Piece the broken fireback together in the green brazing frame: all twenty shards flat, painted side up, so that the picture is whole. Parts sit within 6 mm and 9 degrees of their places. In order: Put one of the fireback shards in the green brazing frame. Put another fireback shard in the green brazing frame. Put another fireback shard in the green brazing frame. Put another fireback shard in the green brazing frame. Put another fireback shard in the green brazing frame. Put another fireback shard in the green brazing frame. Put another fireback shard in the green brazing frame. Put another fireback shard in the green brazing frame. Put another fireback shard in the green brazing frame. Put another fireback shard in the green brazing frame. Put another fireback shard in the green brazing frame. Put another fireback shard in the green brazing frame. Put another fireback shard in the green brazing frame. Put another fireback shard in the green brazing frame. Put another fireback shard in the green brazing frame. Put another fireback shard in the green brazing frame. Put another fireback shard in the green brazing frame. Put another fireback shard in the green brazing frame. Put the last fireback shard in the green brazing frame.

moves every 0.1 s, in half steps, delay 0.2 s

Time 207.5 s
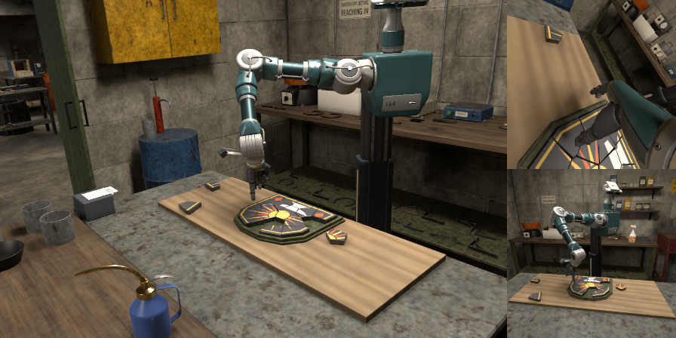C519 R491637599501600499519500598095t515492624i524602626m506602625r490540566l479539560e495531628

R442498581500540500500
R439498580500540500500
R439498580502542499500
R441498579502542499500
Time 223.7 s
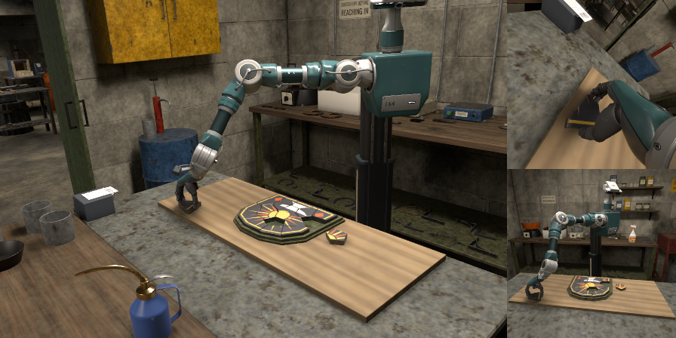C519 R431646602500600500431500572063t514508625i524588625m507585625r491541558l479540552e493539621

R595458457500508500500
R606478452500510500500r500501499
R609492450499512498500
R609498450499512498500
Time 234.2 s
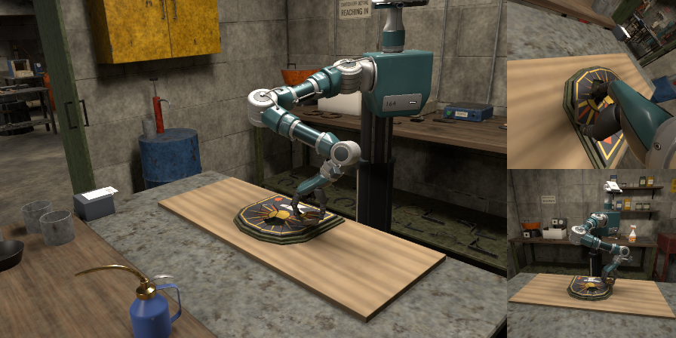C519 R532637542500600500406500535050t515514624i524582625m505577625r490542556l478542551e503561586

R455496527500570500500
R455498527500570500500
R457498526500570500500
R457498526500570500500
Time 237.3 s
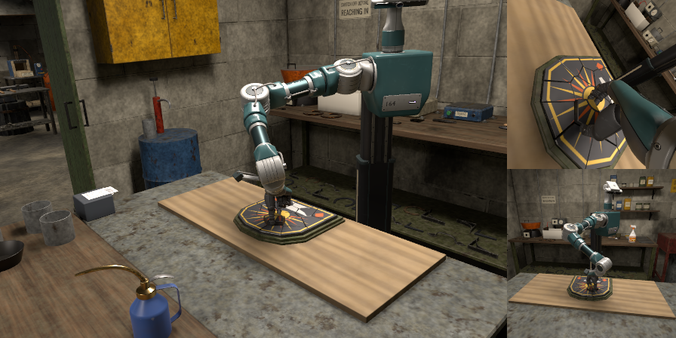C519 R507643555500600501521499598050t515514624i524582625m505577625r490542556l478542551e498557599

Rt500499500i500501500m500501500
Rt500499500i500502500m500502500
Rt500499500i500502500m500502500
Rt500493500i500507500m500507500r500498503l500500502
Rt500489500i499511500m501512500r500498506l501498505
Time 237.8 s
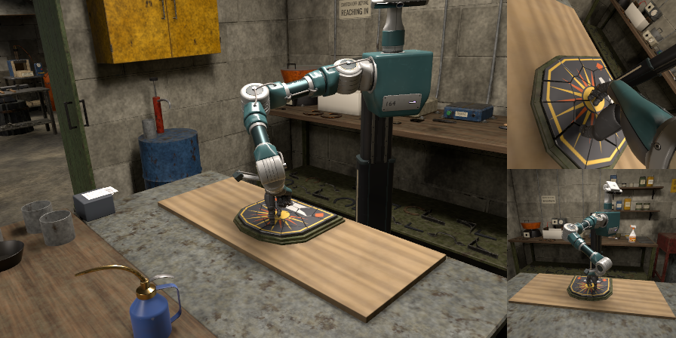C519 R507643555500600501521499598053t515513625i524583625m505578625r490542556l478542551e498557599

Rt500486500i499516500m501516500r500498506l500499503
Rt500485499i499515499m501517500r500500503l501498505
Rt500488499i500510499m500513500r500500502
Rr500500502
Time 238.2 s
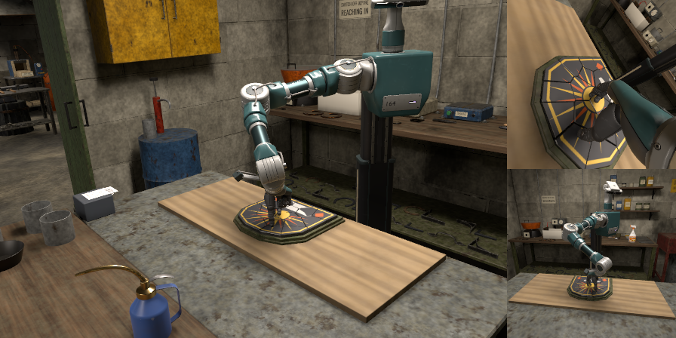C519 R507643555500600501521499598075t515502625i524595626m506590625r490540561l479541555e498557599

Ri500500501r500500502l500500502
Ri500498501r500500502
Rr500500502l500500501
R501494502
R501484502
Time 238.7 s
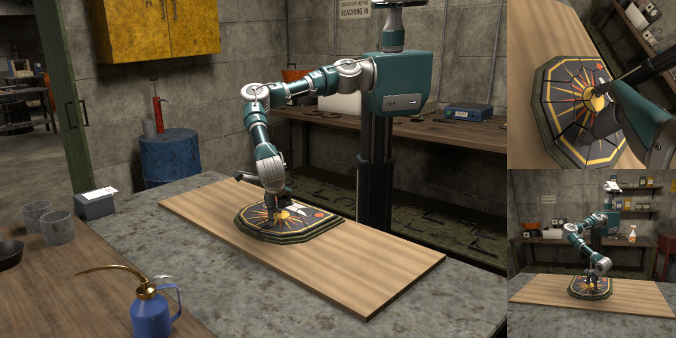C519 R507643555500600501521499598096t515490624i524604625m506603626r490540565l479540559e498557599

R504458502
R508422504
R515396507
R525386511
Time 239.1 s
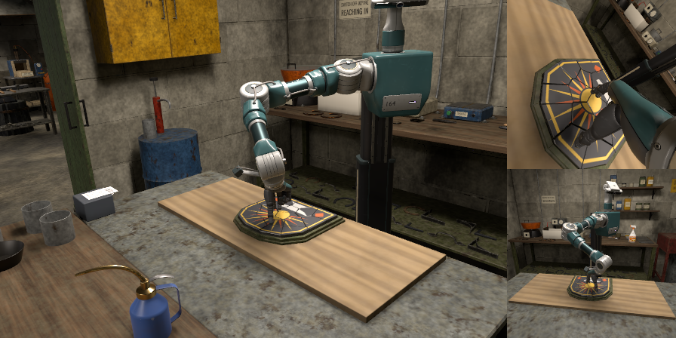C519 R507638555500600501521499598096t515490624i524603625m506603626r490540566l479540559e497556600

R546398519
R571420528
R589452535502500499500
R590478537
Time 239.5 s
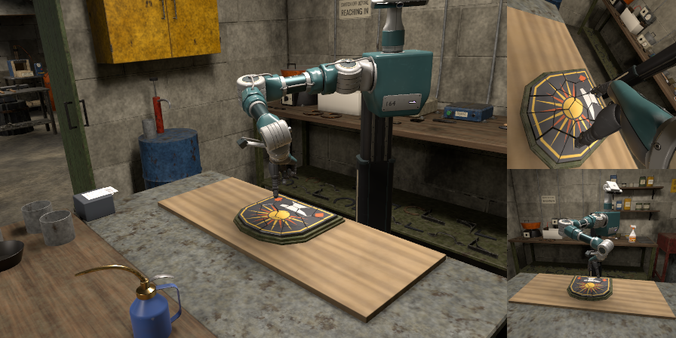C519 R513617558499600500521500598096t515490624i524603625m506603626r490540566l479540559e495550606

R576496532
R555504522
R531504512
R515502507
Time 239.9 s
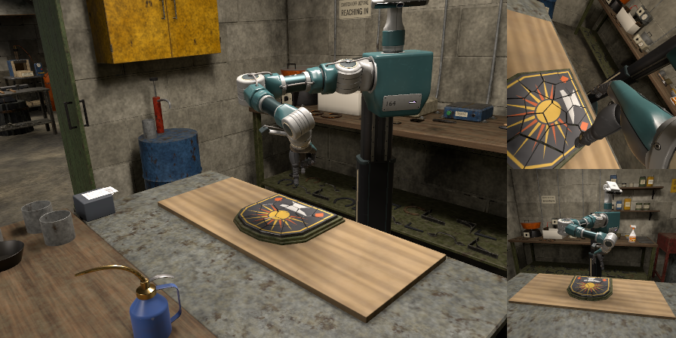C519 R528613564499600501521499598096t515490624i524603625m506603626r490540566l479540559e495549608

hold
hold
hold
hold
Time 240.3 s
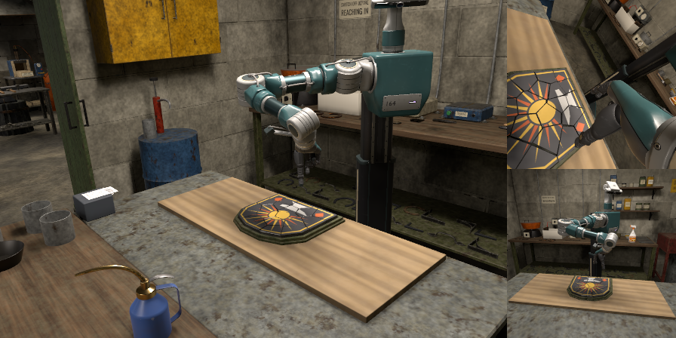C519 R532614565500600501521499598096t515490624i524603625m506603626r490540566l479540559e495549608

hold
hold
hold
hold
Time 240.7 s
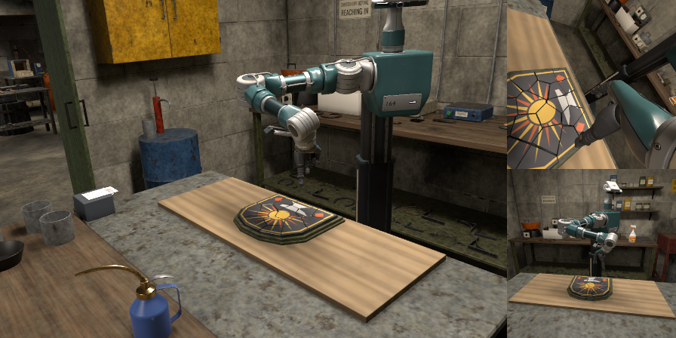C519 R532614565500600501521499598096t515490624i524603625m506603626r490540566l479540559e495549608

hold
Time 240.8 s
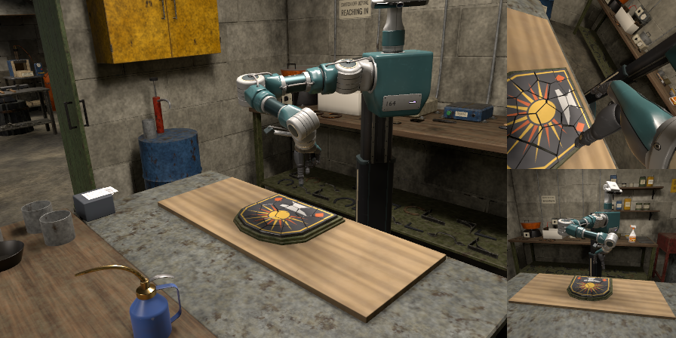C519 R532614565500600501521499598096t515490624i524603625m506603626r490540566l479540559e495549608

hold
hold
hold
hold
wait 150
done
